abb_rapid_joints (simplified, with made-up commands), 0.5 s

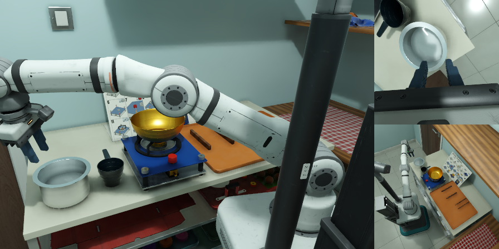R joints -81 56 37 -15 92 13, 227 690 206, 24 -11 -96, -90 35 -26, 34. Torso joints 435. Base. Camera -451 436 585, 89 -18 -42, -19 -98 3
MoveAbsJ [-80.9,55.7,36.7,-14.7,91.8,12.5], v10, fine, tool0;
g_MoveTo 33.6;
Set_torso [434.9];
Set_base [0.0,0.0,0.0];

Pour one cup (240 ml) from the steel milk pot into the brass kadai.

MoveAbsJ [-81.2,57.1,45.7,-15.0,81.2,14.5], v200, fine, tool0;
